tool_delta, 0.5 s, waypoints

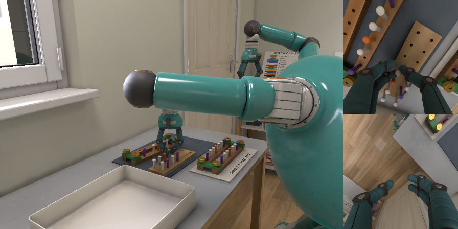R 363 193 1261, 1 100 0, -97 1 -23, 29, tips 0 -24 145, 12 23 147, -12 23 147. L -12 395 931, -1 100 0, 98 1 -19, 2, tips 0 5 145, 12 -17 146, -12 -12 147. Base. Camera 445, -1 27 96, 100 2 0

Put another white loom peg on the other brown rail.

R500500500500500500501t500501500i500500500m500500500 L518469446503496500498t500494498i500500500m500508497
